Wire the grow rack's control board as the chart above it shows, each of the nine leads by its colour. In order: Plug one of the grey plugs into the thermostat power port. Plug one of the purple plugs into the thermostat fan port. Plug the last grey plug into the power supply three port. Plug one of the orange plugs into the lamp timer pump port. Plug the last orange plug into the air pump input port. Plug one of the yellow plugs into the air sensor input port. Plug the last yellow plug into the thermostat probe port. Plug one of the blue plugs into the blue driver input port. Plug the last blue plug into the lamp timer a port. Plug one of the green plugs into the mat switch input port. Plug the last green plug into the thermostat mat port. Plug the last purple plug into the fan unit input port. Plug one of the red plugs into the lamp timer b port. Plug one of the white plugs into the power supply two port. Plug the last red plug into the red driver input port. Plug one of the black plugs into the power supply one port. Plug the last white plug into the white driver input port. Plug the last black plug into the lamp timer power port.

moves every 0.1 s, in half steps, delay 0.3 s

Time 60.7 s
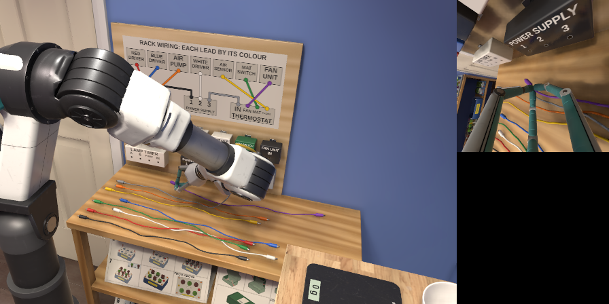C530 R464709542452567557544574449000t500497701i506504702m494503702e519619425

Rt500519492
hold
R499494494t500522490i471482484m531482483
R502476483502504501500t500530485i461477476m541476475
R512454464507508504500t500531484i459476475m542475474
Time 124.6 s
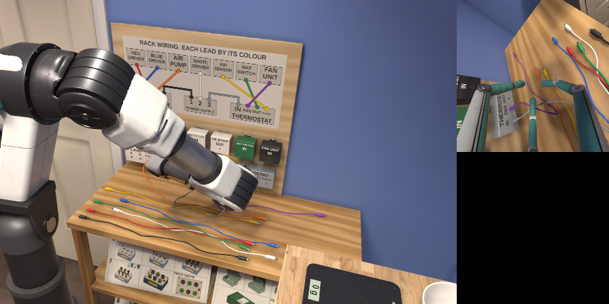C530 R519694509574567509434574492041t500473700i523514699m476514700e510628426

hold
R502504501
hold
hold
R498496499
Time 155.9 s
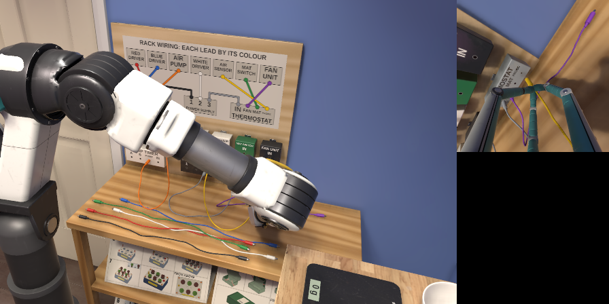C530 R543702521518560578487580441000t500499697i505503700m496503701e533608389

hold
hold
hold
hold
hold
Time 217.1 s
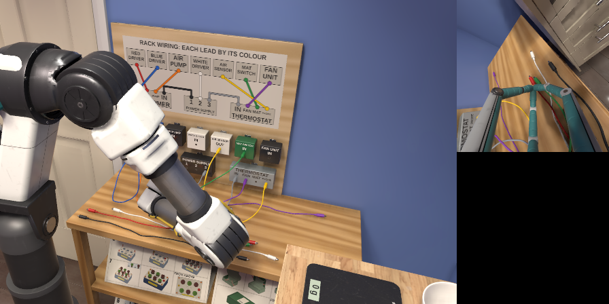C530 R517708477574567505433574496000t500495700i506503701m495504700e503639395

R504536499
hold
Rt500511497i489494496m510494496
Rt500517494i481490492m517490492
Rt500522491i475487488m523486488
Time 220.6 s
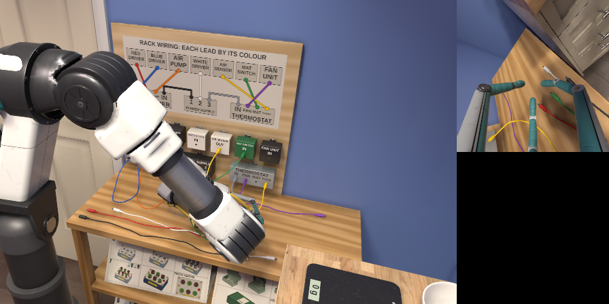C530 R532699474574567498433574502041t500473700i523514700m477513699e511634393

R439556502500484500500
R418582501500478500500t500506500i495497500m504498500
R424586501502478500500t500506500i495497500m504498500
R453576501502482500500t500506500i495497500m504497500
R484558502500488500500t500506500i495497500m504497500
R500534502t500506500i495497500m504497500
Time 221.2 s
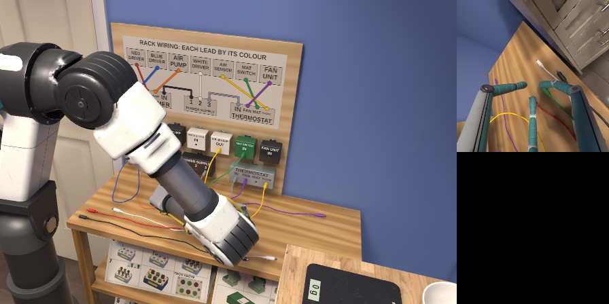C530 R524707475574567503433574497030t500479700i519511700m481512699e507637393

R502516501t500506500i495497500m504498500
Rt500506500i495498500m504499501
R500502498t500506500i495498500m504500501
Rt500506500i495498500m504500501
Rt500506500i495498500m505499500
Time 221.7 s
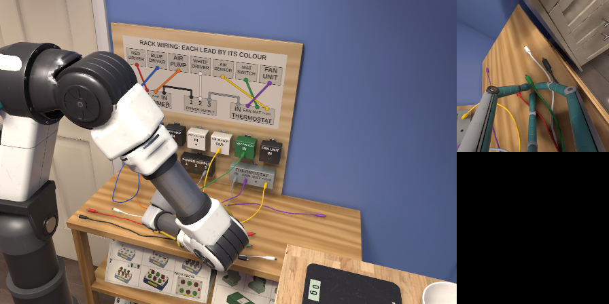C530 R519719476574566509434575491012t500489700i511505700m487506699e503639393

Rt500506500i495498500m505499500
Rt500507499i494498500m505499500
R500498498t500503499i494497499m505498500
R500496498i493497499m506498500
R500488498m507497499
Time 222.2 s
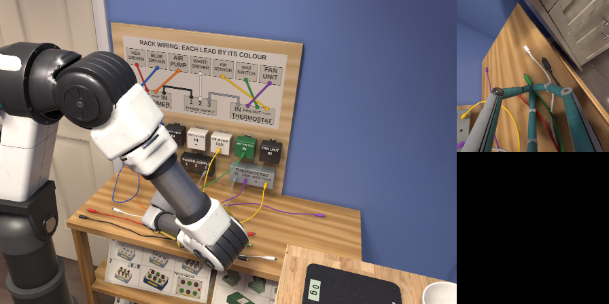C530 R519719476574567509434575491000t500495701i506503700m492503700e503639393

R497478497i493497498m508497498
R495464497t500508497i492496496m508497496
R491454498t500513495i485492493m514493494
R489448498t500518492i478488489m521489490
R489450496t500520491i475485487m524486488
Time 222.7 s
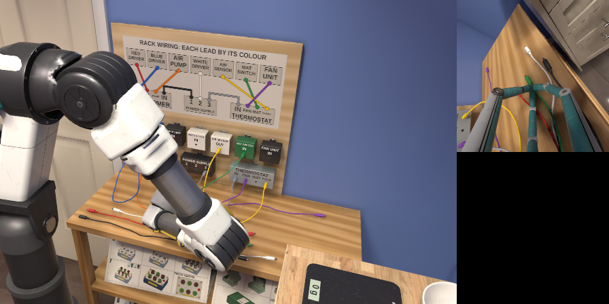C530 R519718476574567509434574491000t500495701i506503702m494503701e504639393

R491464498
Rt500519492
hold
hold
hold
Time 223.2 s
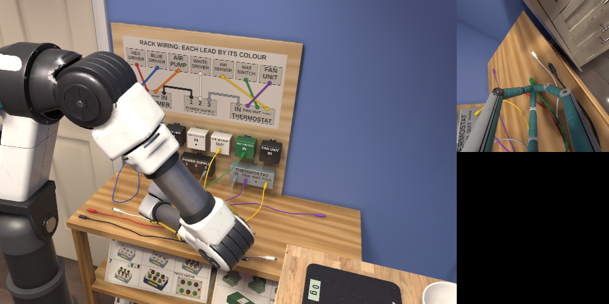C530 R518708475574567509434574491000t500497700i504504701m495503700e506637392

hold
hold
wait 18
R503478514503490497500t500522490i472482484m527483485
R510458533505478497500t500530485i462477476m537478477
R520436557508464492500t500531484i461476475m538477476
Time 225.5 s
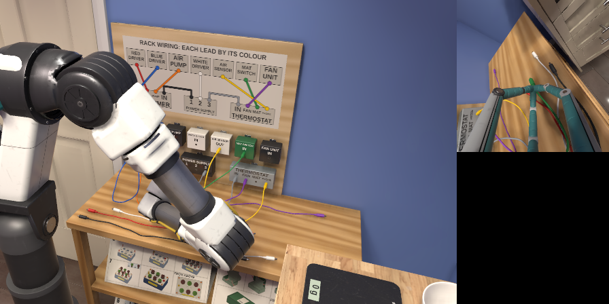C530 R517708475574567509434574491000t500497700i504504701m495503700e506638392

R527426572510452489500t500531484i461476475m538477476
R529432573512444489500
R528446567512440489500
R525468556514440489500m538476476
R523488546513440487500
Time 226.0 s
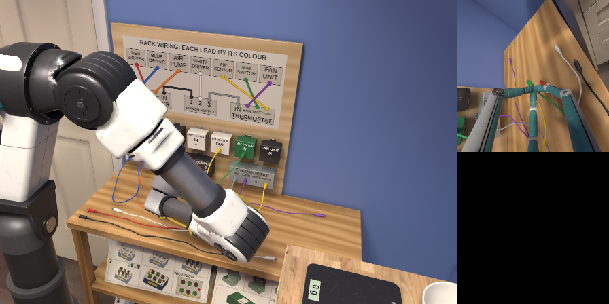C530 R521697487573562529441578481000t500499699i503505701m496504700e513632392

R521504538513440487500
R522512534513438487500t500518492i475483486m526484486
R522516532514438489500t500511495i482487491m519489491
R523518536512438489500t500505497i490492494m511493495
R525524545512440489500t500502499i495496497m506497498
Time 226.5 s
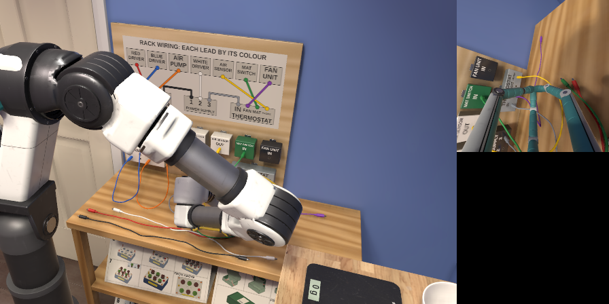C530 R526692501557551564461586466000t500499699i503505701m496504700e527616388

R530528557510444489500i494496497m506497497
R532534565508452490500t500504498e503500540
R530536567504462493500t500504498i493496497
R524532560503474495500
R517522547501484498500
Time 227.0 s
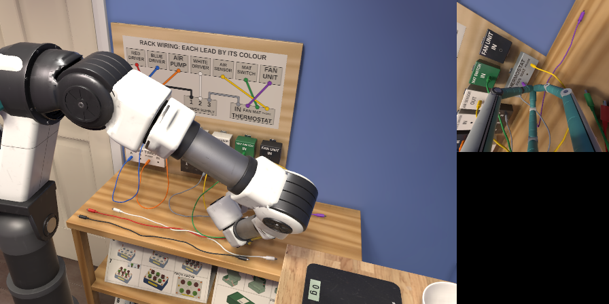C530 R529695512530541586483591463000t500496699i505504700m495503700e533607387

R508510527
hold
hold
hold
hold
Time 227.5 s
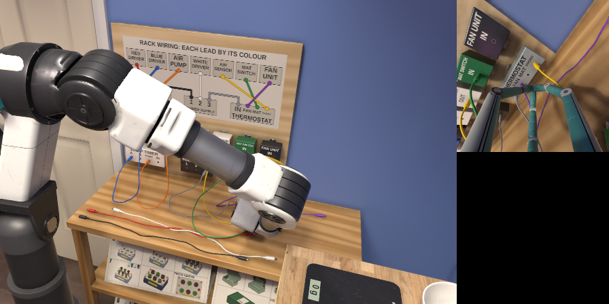C530 R534702525514537592494593463000t500496699i505504700m495503700e532610396

hold
R496494499
R496492499m507498497
Ri494497497
hold
Rm506497498
Rt500503499
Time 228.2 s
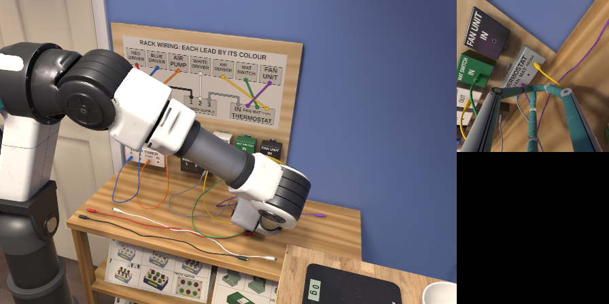C530 R533701525514537592494593463000t500496699i505504700m495504700e532610397

hold
R496494491496500501500
R495490477488502503500
R494484456479506505500
R490478441470508505500
R490480432466508506500
R495486433463508507500
R502498438463508509500
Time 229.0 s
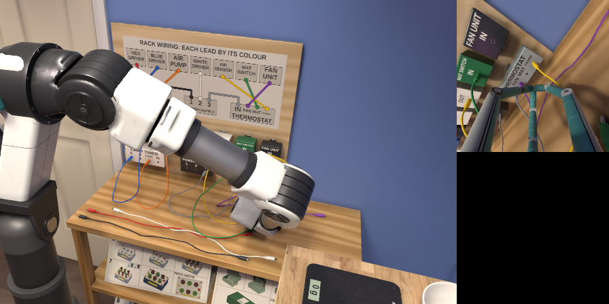C530 R533701523514541590493591459000t500496699i505504700m494504700e533607394

R510510444461508509500
R516522447461508509500
R520528452461506509500
R522532454461506509500
R523534456463506509500
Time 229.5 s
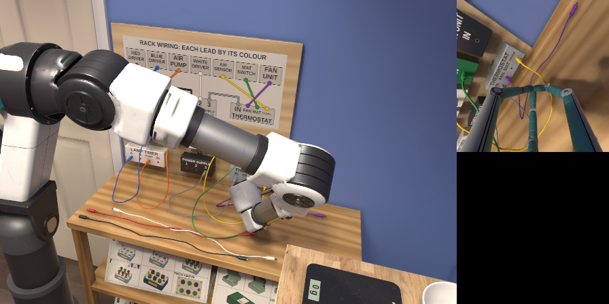C530 R534701507516566573485575435000t500496699i505504700m494504700e540593389

R516540461467506508500
R510546471473504506500
R504546481481504505500
R499538488486502503500
R498526492
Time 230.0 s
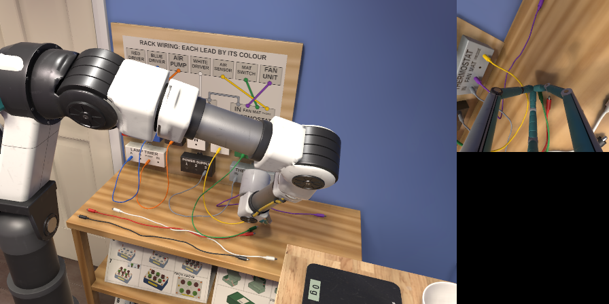C530 R538710496514585551477553418000t500496699i505504700m494504700e542586394

R497512495
R494504491
R489498488
R483498481
R478498474500502500500
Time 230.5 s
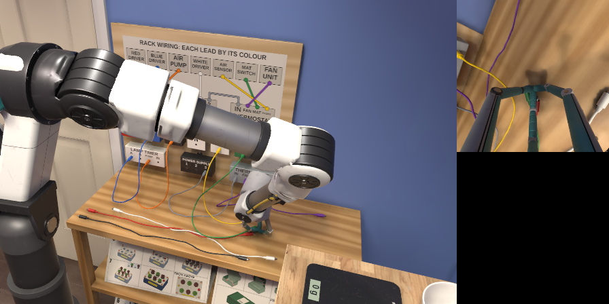C530 R539719492512590542475544414000t500496699i505504700m494504700e541589397

R473498471500504500500m506498498
R470498468502508500500
R470498470502510500500
R473498473502512500500
R476498477502510500500
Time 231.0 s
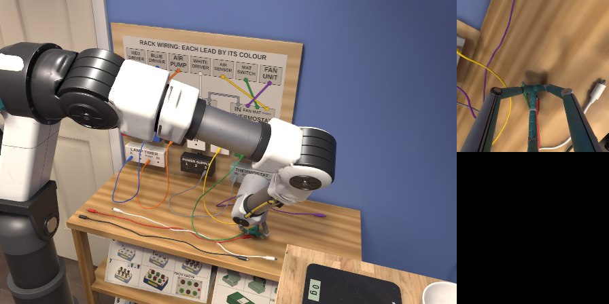C530 R536719488513590542474544414000t500495699i505504700m495503700e542589395

R479498482502510500500
R484498485
hold
hold
hold
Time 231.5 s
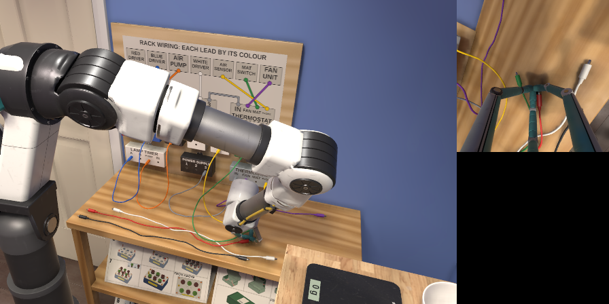C530 R531719483516589542468545417000t500495699i505504700m495503700e541589393

hold
hold
hold
R500500498
hold
hold
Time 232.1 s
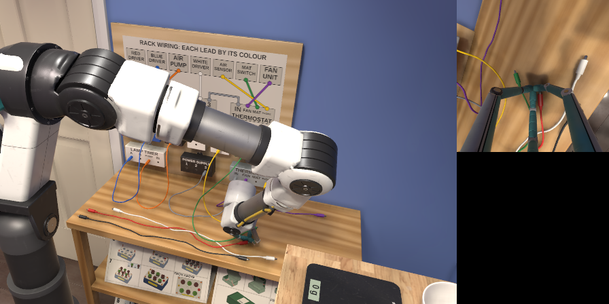C530 R530719482517589542466545418000t500495699i505504700m495503700e541589392

R496480499t500503498
R492460500500502498500t500496499i501501499m500502499
R482442502505510495500t500484500i512508500m489508500
R474440502510518491500t500476501i519512500m481512500
R469452501514526489500i518510501
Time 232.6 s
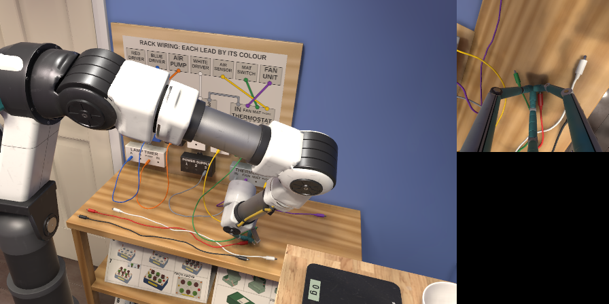C530 R530718482517589542466545417000t500495698i505504700m495503700e541589392

R469466501515530486500t500491500i510505500
R467478501517534486500t500499500i503501500m497501500
R470480503519534485500
R467482501519534485500i500499500m500499500
R469482501519534483500t500501500i499499500
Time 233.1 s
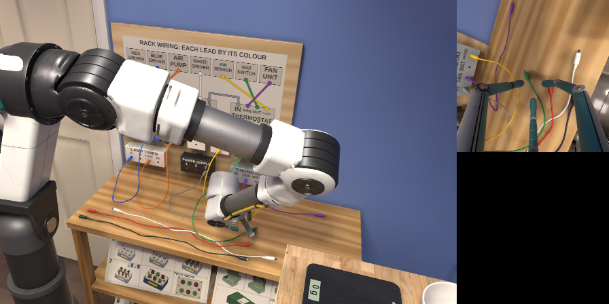C530 R526707483530584545457554428045t500471699i524515700m476515700e542588391

R469484501517532486500m501499500
R472484502515530486500e474554522
R476486504514524489500i500499500m501499500
R480490503512520489500i500499500
R485492499508514492500
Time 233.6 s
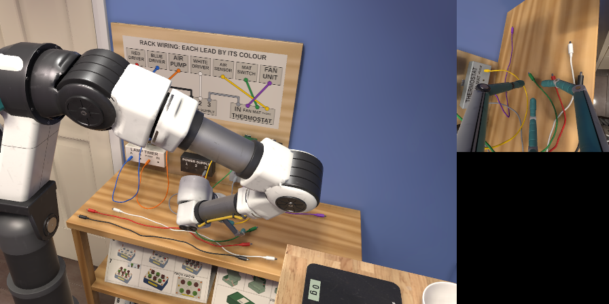C530 R521704483548574546448567446043t500472699i524514700m476515700e537600394

R491494498505510495500
hold
hold
hold
hold
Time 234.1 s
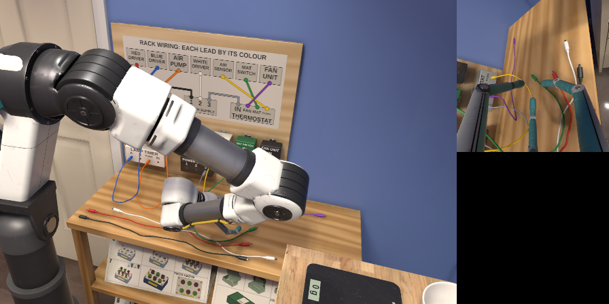C530 R518701483560567544446574460042t500472699i524514700m477514700e532609398

R515524513500506500500t500504501i495497500m505497500
R533550527500512500500
R544572537502516500500t500505500i495497500m505497500
R543576535502516500500t500506500i495497500m505497500
R530564524500512500500t500506500i495497500m505497500
R517548512500508500500t500505500i495497500m505497500
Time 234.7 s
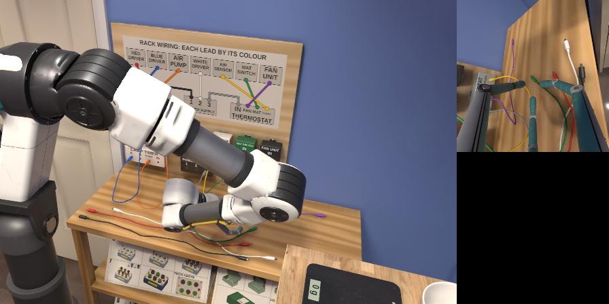C530 R521705485561567542445574462034t500475700i520512700m480512700e531611399

R505528503t500506500i495497500m505497500
R500514500t500506500i495497500m505497500
Rt500506500i495498500m505498500
R500502498t500506500i495498500m505498500
Rt500506500i495499500m505498500
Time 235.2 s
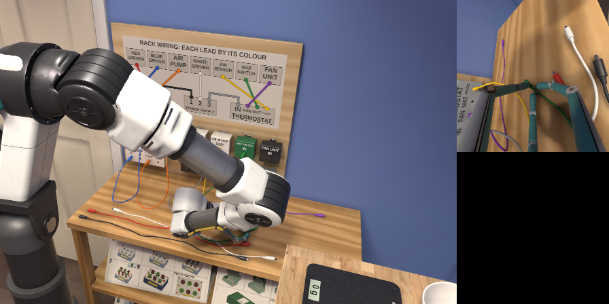C530 R528718490565567537442575467017t500484700i513507700m487507700e525619404

Rt500506500i495499500m504498500
Rt500506500i495499500m505498500
Rt500501500i494498500m505498500
R498496499t500501499m506498499
R500494498i493497499m507497499
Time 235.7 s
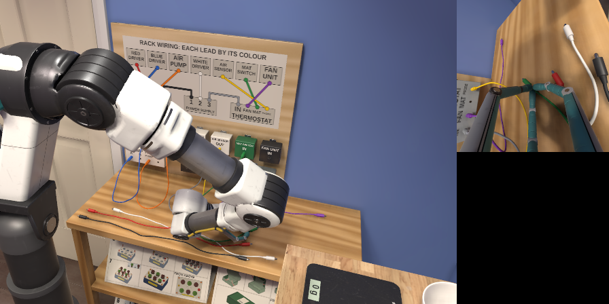C530 R528719490565567537442575467002t500493700i507503700m493503700e524619404

R498486499t500507498i493498497m507498497
R498476499t500512496i486494494m514494494
R493464497t500512496i485493493m515493493
R493454496t500512495i484492492m516492492
R490448494t500512495i483491492m517491492
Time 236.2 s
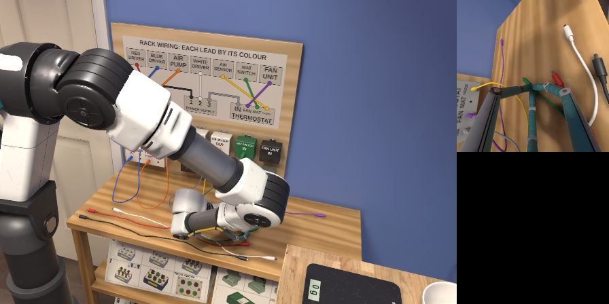C530 R528719490565567537442574467000t500493700i506502701m494502701e525619404

R490448494t500513494i481490491m518490491
R491464496t500514495i480489491m520489491
Rt500515494i479488490m521488490
Rt500516494i477487489m522488489
R498496499t500517493i476487488m523487488
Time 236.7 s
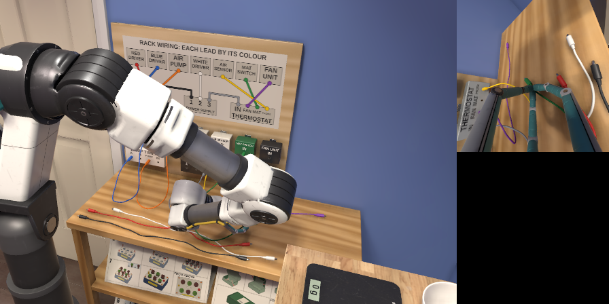C530 R526710489565567537442574467000t500496699i505503700m495503700e528615402

hold
hold
hold
hold
hold
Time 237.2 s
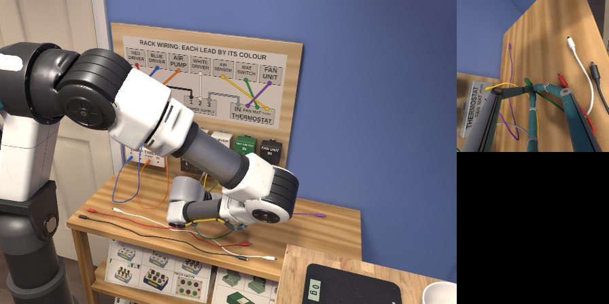C530 R526708489565567537442574467000t500497699i505503700m495503700e528614402

hold
R503480512500492498500t500520491i472484485m527484485
R507464529501484498500t500525488i466481480m534481480
R515444548503470497500t500526487i465480479m535480479
R518438559505460497500t500526487i464479478m536479478
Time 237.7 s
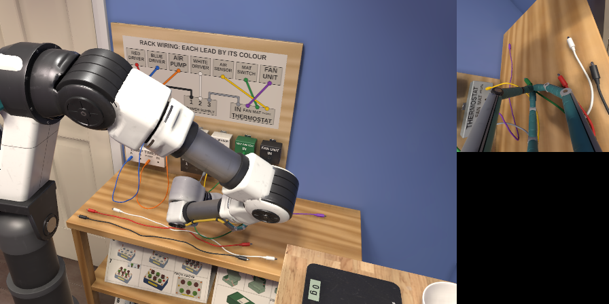C530 R526708489565567537442575467000t500497699i505503700m495503700e528614402

R518444561505452497500t500527487i463478477m537478477
R518460558505448497500t500527487i462478476m538478476
R514480550507446496500i461477476
R514496544507446494500
R513510548507448494500
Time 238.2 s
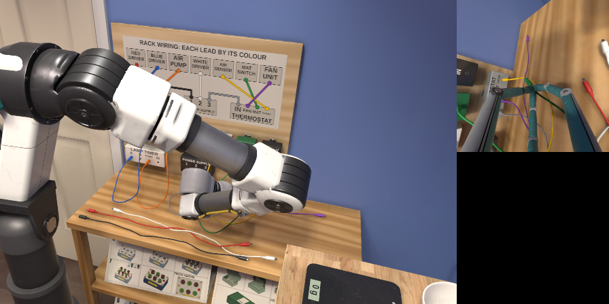C530 R529698500556564552452576457000t500498698i505503700m495503700e534605400

R517520554505452497500
R518524561503460497500e500500516
R518526561502468500500
R515522554502478500500
R512516540
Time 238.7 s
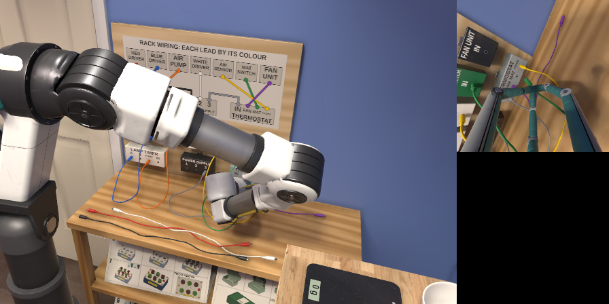C530 R531697513534560572474580446000t500499698i504503700m495503700e538598398

R505506523500494500500t500527487m538477476
hold
hold
hold
hold
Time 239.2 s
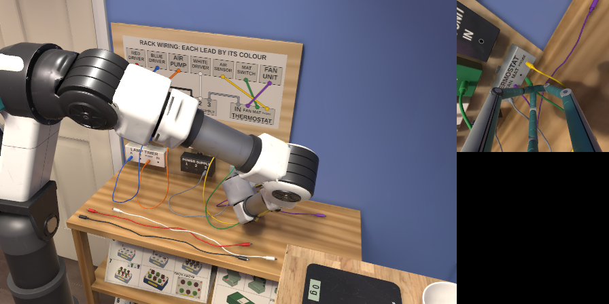C530 R533702525523559578484581443000t500499698i504504700m496503700e536601402

R496496499
hold
R494494499
hold
hold
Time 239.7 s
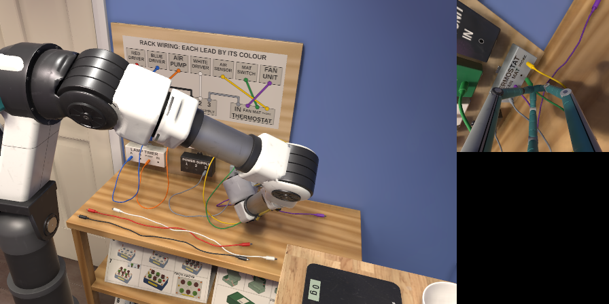C530 R534702525522559578484581443000t500499698i504504700m496503700e536601403

hold
R502494508498494500500
R506490515496490501500
R509490521494488501500
R507492519496490501500
